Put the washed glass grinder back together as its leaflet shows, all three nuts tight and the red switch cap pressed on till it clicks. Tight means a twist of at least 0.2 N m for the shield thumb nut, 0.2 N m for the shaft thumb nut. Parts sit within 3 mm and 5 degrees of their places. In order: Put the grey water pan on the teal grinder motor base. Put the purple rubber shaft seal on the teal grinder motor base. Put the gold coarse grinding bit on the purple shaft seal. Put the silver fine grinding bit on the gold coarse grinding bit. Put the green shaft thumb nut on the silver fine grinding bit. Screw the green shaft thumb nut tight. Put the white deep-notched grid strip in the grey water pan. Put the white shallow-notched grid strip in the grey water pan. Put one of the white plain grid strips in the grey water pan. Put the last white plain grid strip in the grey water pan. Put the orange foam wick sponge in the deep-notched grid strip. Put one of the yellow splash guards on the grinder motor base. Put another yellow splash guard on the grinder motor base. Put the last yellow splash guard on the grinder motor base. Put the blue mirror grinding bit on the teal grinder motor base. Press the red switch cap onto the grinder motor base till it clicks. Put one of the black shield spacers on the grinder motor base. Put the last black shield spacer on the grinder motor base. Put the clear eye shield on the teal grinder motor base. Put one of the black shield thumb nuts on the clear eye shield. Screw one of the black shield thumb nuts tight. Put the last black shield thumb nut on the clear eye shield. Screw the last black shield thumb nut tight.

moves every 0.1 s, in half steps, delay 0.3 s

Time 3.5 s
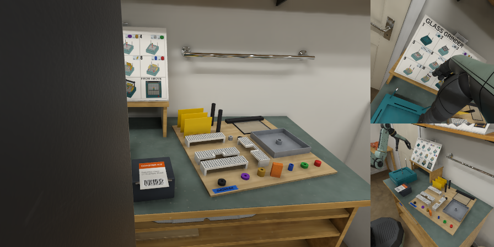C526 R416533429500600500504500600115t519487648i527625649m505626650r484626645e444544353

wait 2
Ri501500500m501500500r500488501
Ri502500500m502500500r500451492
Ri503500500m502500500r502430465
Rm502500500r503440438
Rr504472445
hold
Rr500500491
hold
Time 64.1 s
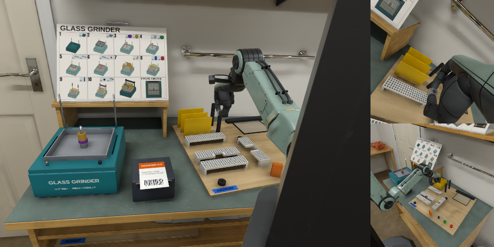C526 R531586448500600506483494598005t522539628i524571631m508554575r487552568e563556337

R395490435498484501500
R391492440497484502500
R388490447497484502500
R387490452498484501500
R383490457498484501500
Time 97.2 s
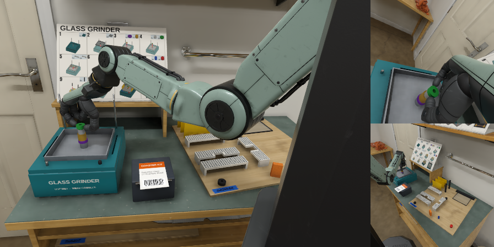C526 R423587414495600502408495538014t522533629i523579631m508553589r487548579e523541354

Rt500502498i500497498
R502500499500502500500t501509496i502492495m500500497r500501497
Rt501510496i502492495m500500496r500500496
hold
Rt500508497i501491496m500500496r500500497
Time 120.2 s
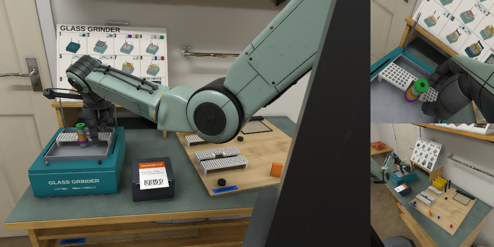C526 R432595420497600500489500599034t519528649i531581650m508582649r487552567e517539348

R500500500t499500500i500501500m500501500
Rt500500499
Rt500500499i500501500m500501500
Rt500499500i500501500m500501500
Rt500497500i500504500m500504500
Rt500495500i500507499m500505499r500498504
Rt500497500i500505500m500504500r500497508
Rt501500500r500497508
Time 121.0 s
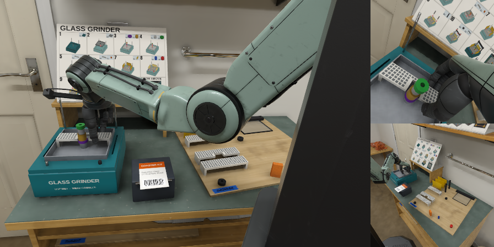C526 R432595420497600500489500599040t519524649i531584651m508584650r487552567e517539348

Rt500502500r500499507
Rr500499505
Rt500501500
hold
Ri500500499r500500501
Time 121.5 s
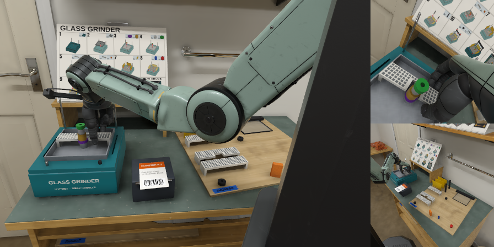C526 R432595420497600500489500599047t519523649i531589651m508588650r487549577e517539348

R500498500
R500486500e502488499
R500472500e502472499
R500464500e502462499
R502470499e502468499
R500482500e502482499
R500496500
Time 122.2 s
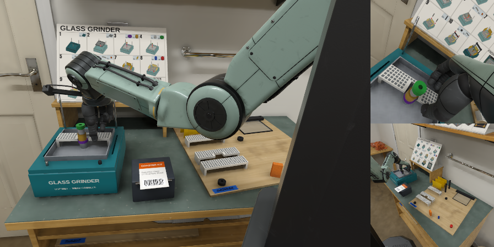C526 R432591420497600500489500599046t519523649i531589650m508588650r487548580e517534348

hold
hold
hold
R510484501
R521472503500498500500
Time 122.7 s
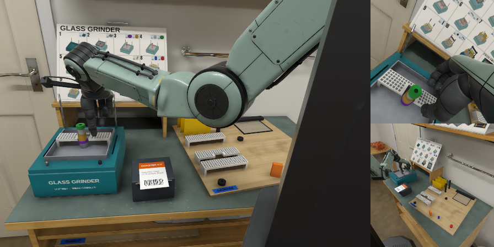C526 R432588420497600500489500599046t519523649i531589650m508588650r487548580e517532348

R545476503500496500500
R571488506500494500500
R593500510500494500500
R609510512499494498500
R616514512499494498500
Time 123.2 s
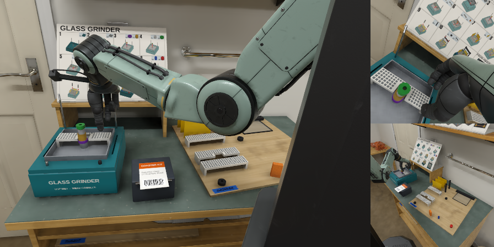C526 R442583421497600500486499599046t519523649i531589650m508588650r487548580e525537346

R616516512501494497500
R614516513501494497500
R616516512501494497500
R616514512499494498500
R616514512499494498500
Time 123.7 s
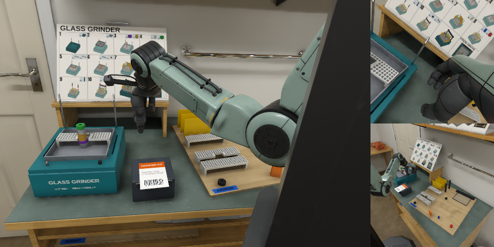C526 R470586424497600500481499598046t519523649i531589650m508588650r487548580e543545340

R616516512501494497500
R614516513501494497500
R611522513501494497500
R603532511501494497500
R579546507
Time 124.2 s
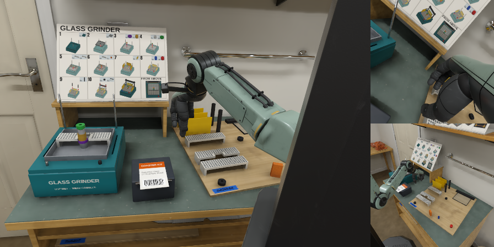C526 R503590427498600500474500597046t519523649i531589650m508588650r487548580e561549330

R552556506
R526554502501500497500
R507544500
R503524501502500499500
hold
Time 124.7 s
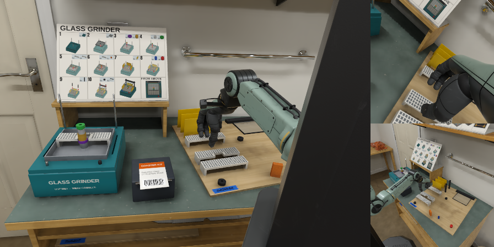C526 R525603430499600499471500596046t519523649i531589650m508588650r487548580e567550322

hold
hold
R497518499
R496536501
R498540501
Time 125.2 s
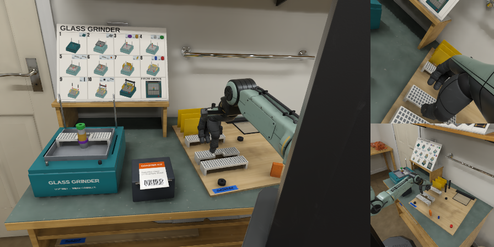C526 R525606430500600500471500596046t519523649i531589650m508588650r487548580e567550321

R500534500t500502500i500499500m500498500
R502520499t500505500i500496500m500495500
Rm500495500
Rt500504500i500496500m500495500
Rt500499500i500496500m500499500
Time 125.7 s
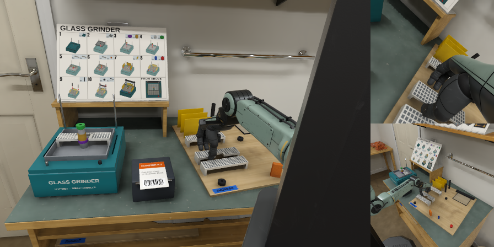C526 R525615430500600500471500596043t519525649i531588650m508586650r487548580e567550322

Ri500496500
Rt500501500i500501501m500499500
Rt501509499i499500500m500496499r500500499
Rt501516497i499496499m499493498r500500496
Rt501519496i499492498m499491497
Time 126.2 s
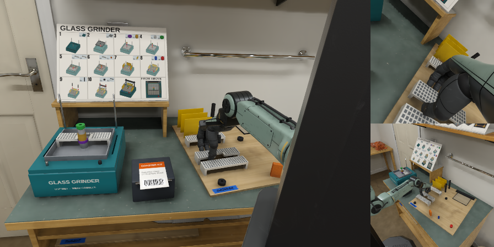C526 R525615430500600500471500596039t519525649i531583650m508584650r487548580e567550322

Rt501517496m499490497r500500496
Rt501517496i499491498m500489497r500500497
Rr500500497
R500496500r500500497
R500480500r500501497
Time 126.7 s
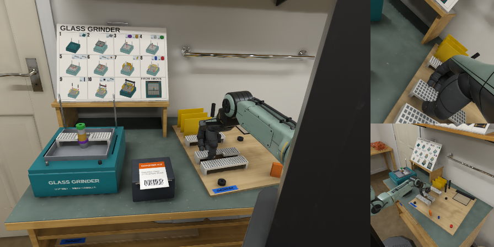C526 R525615430500600500471500596035t520529648i530584650m508583650r487548575e567550322

R500462500
R503440501500502500500r500501497
R508422504500508500500
R523410509497524499500
R537410516497540499500r500501498
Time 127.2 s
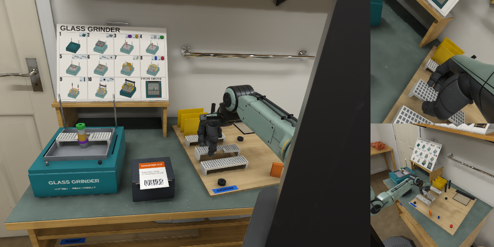C526 R525606430500600501471499596035t520529649i530583650m508582650r487549570e567550321

R550440522499552498500
R557474525499558498500
R560492525499562498500r500501500
R560498525501562497500
R559500523501562497500
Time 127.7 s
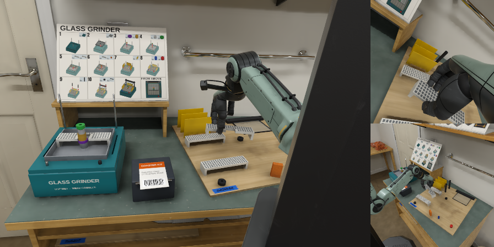C526 R536588435499600500510500600034t520529649i530583650m508582650r487551567e566550325

R560500525501562497500
R560500525499562498500
R560500525499562498500
R560500525501562497500
R560500525501562497500
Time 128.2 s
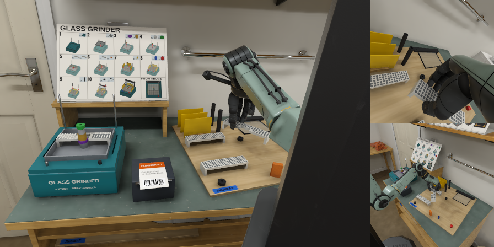C526 R552588441499600500564501577034t520529649i530583650m508582650r487551568e563549335

R560500525499562498500
R561500524499562498500
R560502525499562498500
R559508523499560498500
R552528521499554498500
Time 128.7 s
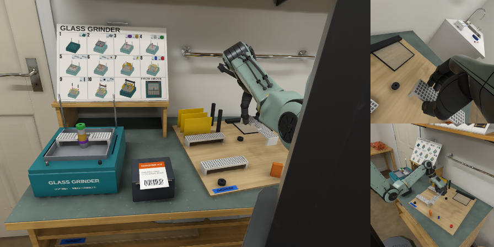C526 R569588448499600501596501528034t520529649i530583650m508582650r487551568e560544352

R545552518499548498500
R533568514499534498500t500517496i500492498m499490496
R520576508499520498500
R508570502500510500500
R503552501
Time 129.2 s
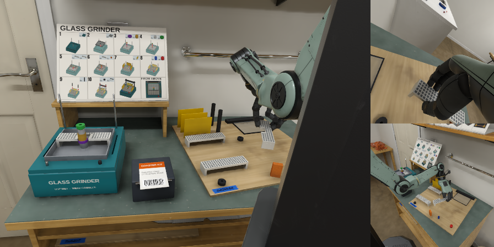C526 R581597453500600500598500482034t520529649i530583650m508582650r487551568e561538368

R500534500
R499522498
R500514500
R500512500
R500508500
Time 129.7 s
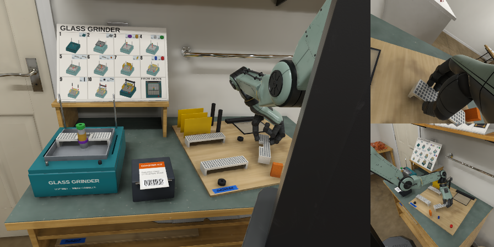C526 R583613454500600499597500475034t519529649i531583650m508582650r487551568e561533375

hold
hold
Ri499493499
Rt500508499i500497500m500495499
Rt500499500i500500499m500499500
R500500500i500500499m500501500
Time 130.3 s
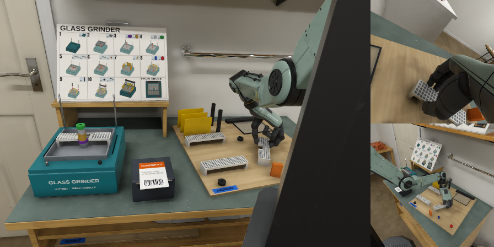C526 R583614454500600500597500476035t519529649i531583650m508582650r487551568e561533376

Ri500501500
Rt500500499m500501500
R500500500t500499500i500502501m500502500
Rt500495500i500505500m500506500r500499501
Rt500494500i500506500m500507499r500498506
Rt500496500i500504500m500505500r500497508
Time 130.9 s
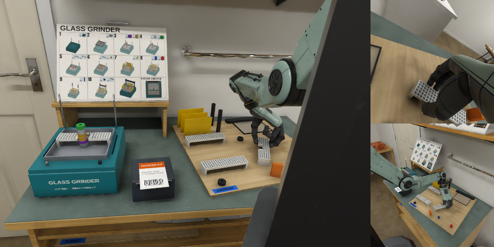C526 R583615454500600500597500476039t519526648i531585650m508584650r487551568e561533376

Rm500502500r500498508
Rr500499506
Rr500500504
R500488500500498500500t501501500
R500468500500494500500
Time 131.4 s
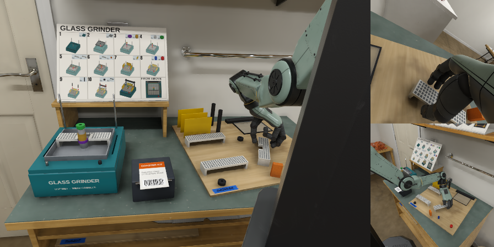C526 R583615454500600500597500476050t519521649i531590650m508591650r487548576e561533376

R500458500500482500500
R501460497500466500500
R501470497500454500500
R500480500502444499500
R500488500502438499500
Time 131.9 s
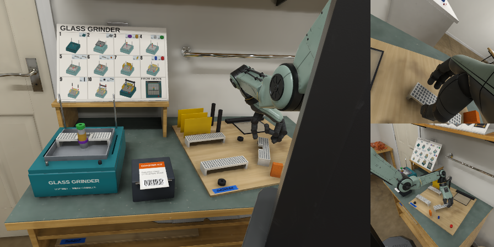C526 R583609454500600500598500482050t520521649i531590650m508591650r487548579e562536372

R502492499500438500500
R502496499500438500500
R500496500502436499500
R500496500502436499500
R499496498501438502500
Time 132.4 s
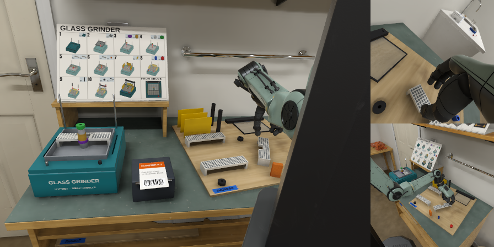C526 R583603454500600500591500540050t520522649i531590650m508591650r487548579e565545351

R502496499501440502500
R502498499503442501500
R500498500501446502500
R500496500501448502500
R500498500500448500500
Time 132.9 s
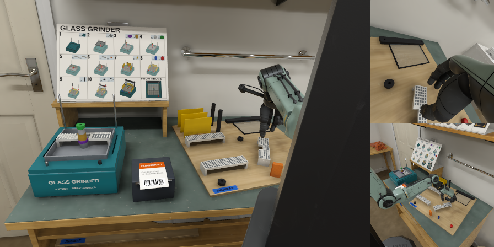C526 R583602454501600500557500582050t520522649i531590650m508591650r487548579e568548341

R500498500500448500500
R502496499501448502500
R502496499501448502500
R501496502498446501500
R501498502498442501500
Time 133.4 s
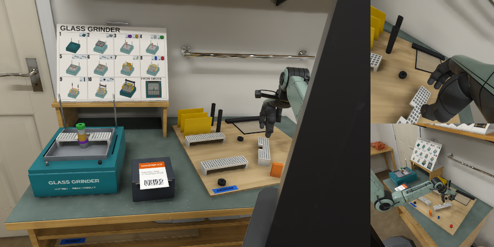C526 R583601454501600500504500600050t520522649i531590650m508591650r487548579e572548339

R500498500498440501500
R500496500498438501500
R500494500498438501500
R500496500498438501500
R502500499498438501500
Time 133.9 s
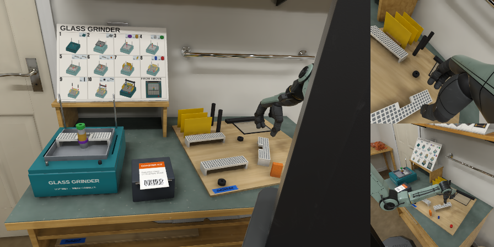C526 R583600454501600501450500587050t520522649i531590650m508591650r487548579e577545349

R502504499498440501500
R500512500498448501500
R500520500497458499500
R500528500497472499500
R500528500500486500500
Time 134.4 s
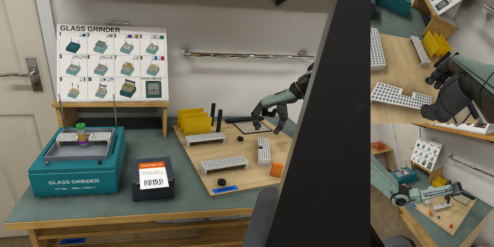C526 R583600454500600501411499545050t520522649i531590650m508591650r487548579e584538365

R500516500500494500500
hold
hold
hold
R499520498
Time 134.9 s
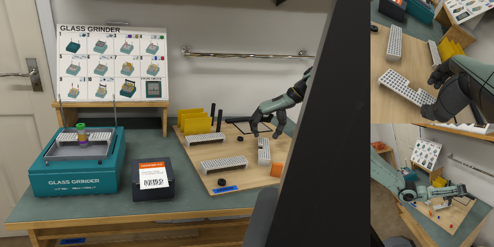C526 R583606454500600500404500527050t520522649i531590650m508591650r487548579e586534371

R498538497500498500500
R499542498
R500534500t500502500i500498500m500498500
R500518500t500505500i500495500m500495500
Ri500495500m500495500
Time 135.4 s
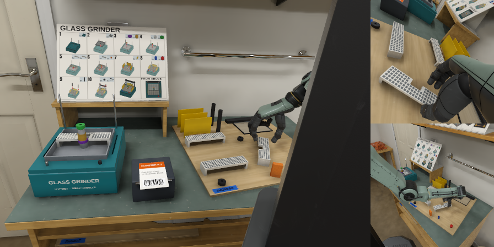C526 R583612454500600500403500526050t520522649i531590650m508591650r487548579e587533373

R500500500t500504500i500495500m500495500
Rt500504500i500494500m500495500
Ri500494500m500495500
Rt500499500i499500500m500495500
Rt500504499i499498499m500499499
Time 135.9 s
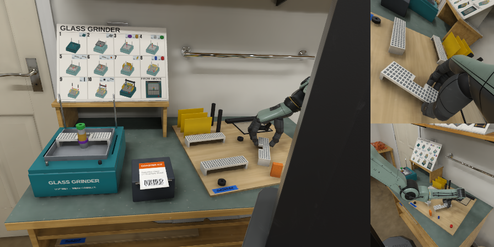C526 R583615454500600500403500526039t520526649i531584650m508585650r487548579e587533373

Rt501512497i499495498m500497498r500501498
Rt501519496i499491498m500494497r500500496
Rt501518496i499491498m500492497
Rr500500497
Rr500500497
R500496500r500500497
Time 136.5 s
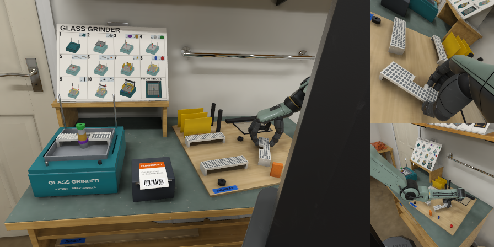C526 R583615454500600500403500526035t520528648i530582650m508583649r487549577e587533373

R500480500r500500497
R500462500500502500500r500501497
R500442500500504500500
R497424499500504500500i499491498r500501497
R488410496500506500500
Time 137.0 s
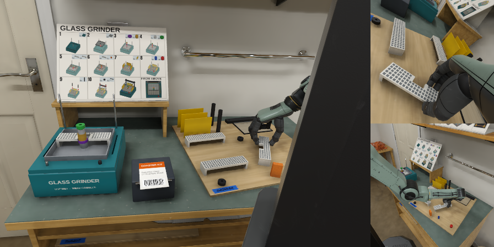C526 R583612454500600500404500526035t520528648i530582650m508582649r487549572e586534372

R474406493498510501500
R440430482498516501500t502517496r500502499
R405460472498520501500
R386478465498522501500
R384482466498522501500
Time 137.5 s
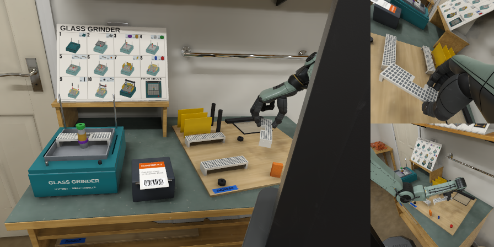C526 R579589453500600501406500534035t519528648i530582650m508582649r487550569e581539364

R386484465498522501500
R389484466501524502500
R387484467501524502500
R387484467499524503500
R386482465499524503500
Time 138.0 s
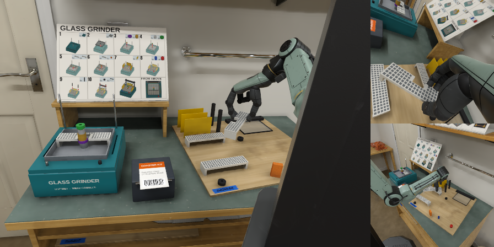C526 R548583443501600500415501553035t520528648i530582650m508582649r487552568e569546346

R386482465501524502500
R389482466501524502500
R389484466501524502500
R387484467501524502500
R387482467499526503500
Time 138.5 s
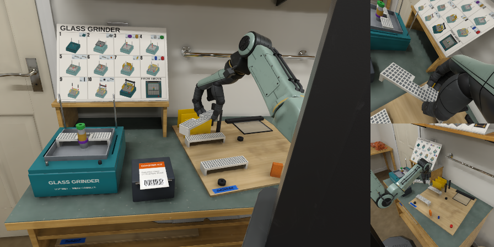C526 R516578434501600500431500572035t520528648i530582650m508582649r487552568e562549337

R387482467499526503500
R387482467498526501500
R387482467500526500500
R386482465501524502500
R386482465499524503500
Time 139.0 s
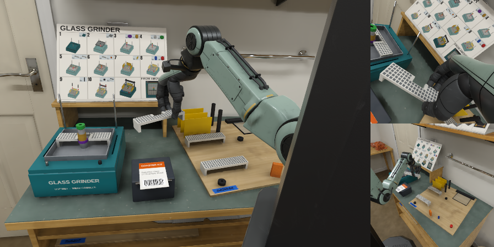C526 R484574424500600500450500587035t520528648i530582650m508582649r487552568e552547338

R389482466499524503500
R387482467500524500500
R389486466500524500500
R406514471501522502500
R428548478499516503500
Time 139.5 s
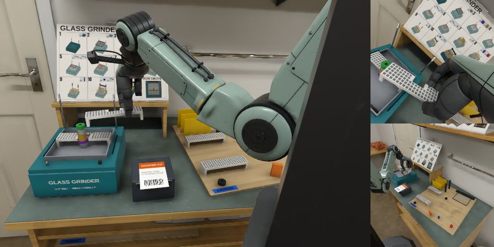C526 R456569415500600500471500596035t520528648i530582650m508582649r487552568e536542342

R461570488498508501500
R491576497
R503568501
R506550501
R504528499501500502500
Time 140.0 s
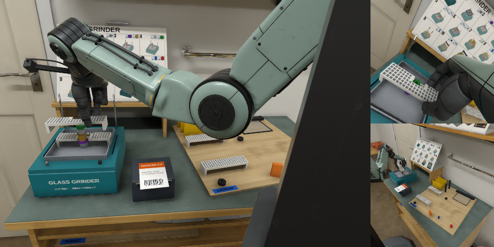C526 R433579408501600500488501599035t520528648i530582650m508582649r487552568e518534343

hold
hold
hold
R501500502
hold
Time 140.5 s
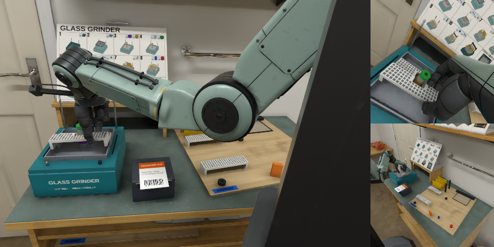C526 R433588408500600500488500599035t520528648i530582650m508582649r487552568e519535342

R501500502
R501500504499500503500
R502500506499500506500
R502502506499500506500
R502504506501500504500
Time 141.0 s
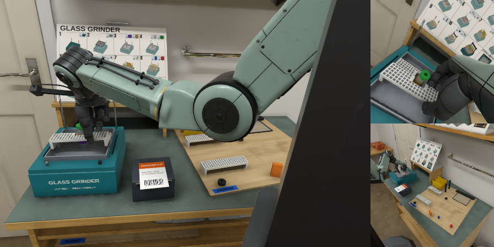C526 R433589409499600500488500599035t520528648i530582650m508582649r487552568e520535342

R502506503
R500508500
R500510500
R500508500
R502508499
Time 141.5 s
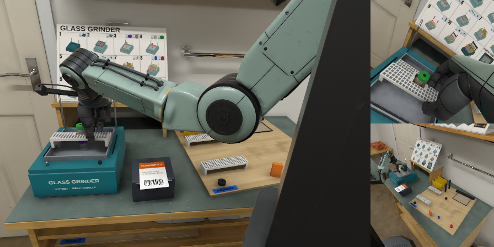C526 R433590410496600500488500599035t520528648i530582650m508582649r487552568e521536342

R502506499
hold
hold
R500502500t501509498i500495499m500496499
Rt500501500i500499500m500499500
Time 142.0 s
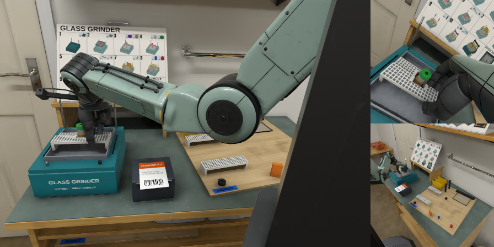C526 R433592410496600500488500599035t520528648i530582650m508582649r487552568e521536342

Rt500499500i500501500m500501500
hold
Ri500502500m500502500
Rt500500499i500502500m500502500
R500500500t500498500i500504500m500504500
Rt500497500i500504500m500504500
